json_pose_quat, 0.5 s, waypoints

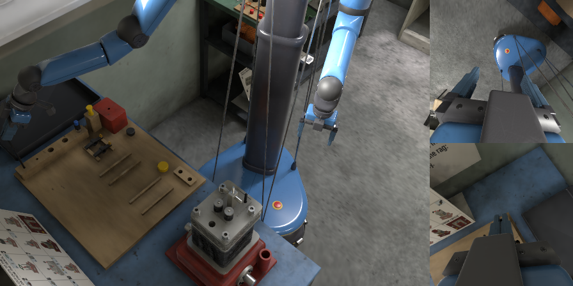R 595 -669 990, 42 -40 -82, -67 -74 2, 6. L 161 216 892, 0 0 -100, 0 -100 0, 94. Base. Camera 1188 216 2040, -59 -21 -78, -35 93 2
{"right": {"position": [0.595, -0.669, 0.990], "rotation": [0.117, 0.890, -0.339, 0.280], "gripper": 0.006}, "left": {"position": [0.161, 0.216, 0.892], "rotation": [0.001, 1.000, -0.001, 0.001], "gripper": 0.094}, "base": [0.000, 0.000, 0.000]}

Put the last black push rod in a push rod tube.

{"right": {"position": [0.589, -0.511, 1.079], "rotation": [0.095, 0.914, -0.270, 0.286], "gripper": 0.000}, "left": {"position": [0.160, 0.216, 0.891]}}
